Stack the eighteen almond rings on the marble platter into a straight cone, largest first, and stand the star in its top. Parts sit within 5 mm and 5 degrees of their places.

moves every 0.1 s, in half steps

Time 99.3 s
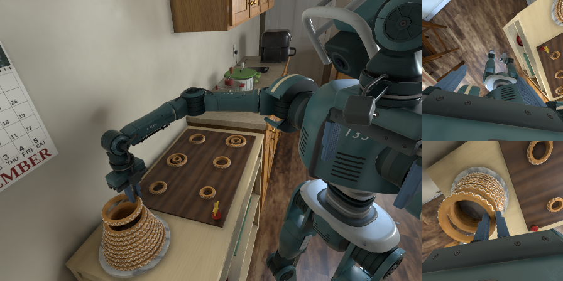C532 R430634384500600500553500585015e482576439 L555563317500600501456499590110e604524263

R500530500
R500526500
R500520500
R500512500500500500510
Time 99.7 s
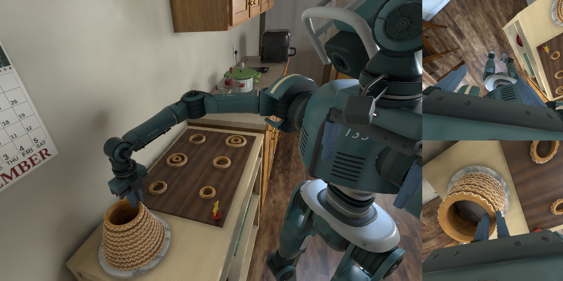C532 R430640384500600500553500585015e482578439 L555563317500600501456499590110e604524263

R500504500500500500507
hold
R500500500
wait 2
R500484500
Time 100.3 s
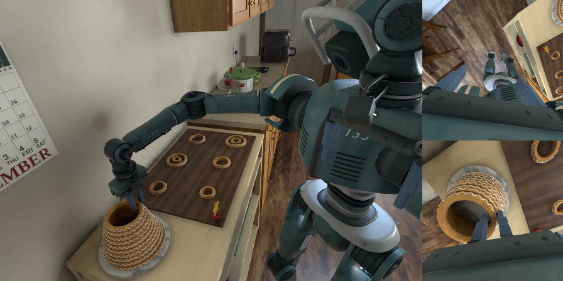C532 R430640384500600500553500585022e482579439 L555563317500600501456499590110e604524263

R503466503
R515454521
R529456545
R544478568
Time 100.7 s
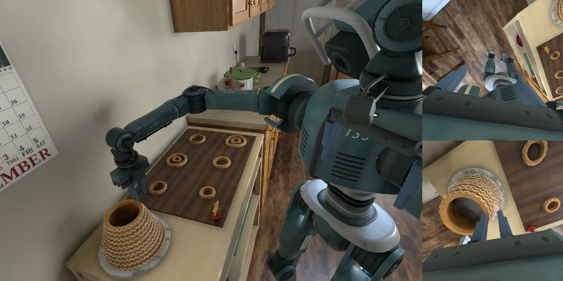C532 R433632388500600500553500585022e483575445 L555563317500600501456499590110e604524263

R554504583
R560518591
R562520593
R560520591
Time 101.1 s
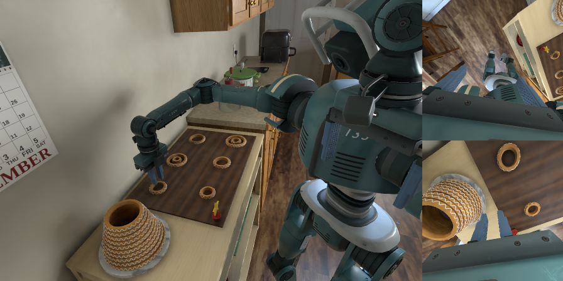C532 R446634407499600500553501585022e493576467 L555563317500600501456499590110e604524263

R560520591
R560520591
R560520591
R560518591
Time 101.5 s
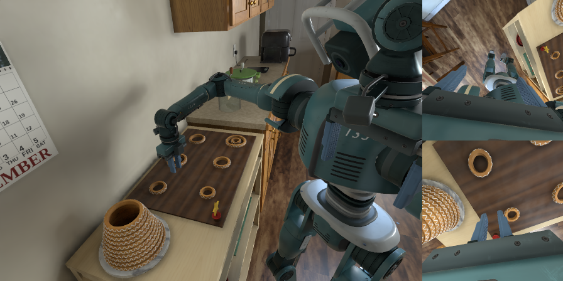C532 R459638427500600499553501585022e508577484 L555563317500600501456499590110e604524263

R560518591
R558518590
R560520591
R560520591e595494540
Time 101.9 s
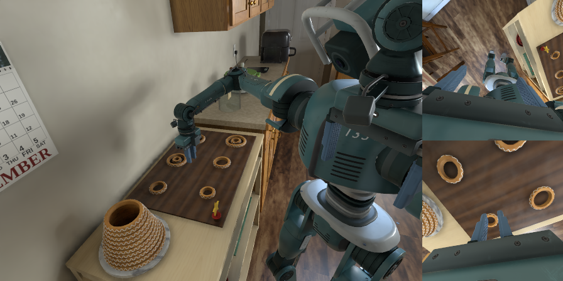C532 R472643447500600500553501585022e528575496 L555563317500600501456499590110e604524263

R560518591e597494532
R558518590e595492524
R560518591e597492518
R560518591
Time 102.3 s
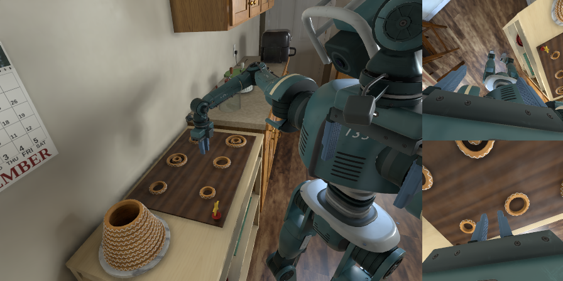C532 R485647467500600500553500585022e550574502 L555563317500600501456499590110e604524262

R560518591
R560520591
R558518590e576492494
R558518590e573494491
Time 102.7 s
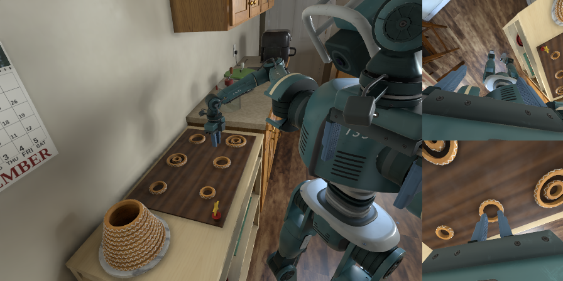C532 R498651486500600500553500585022e568571501 L555563317500600501456499590110e604524262

R560518591e563496488
R560518591e553496487
R558518590e547500488
R560518591e540504488
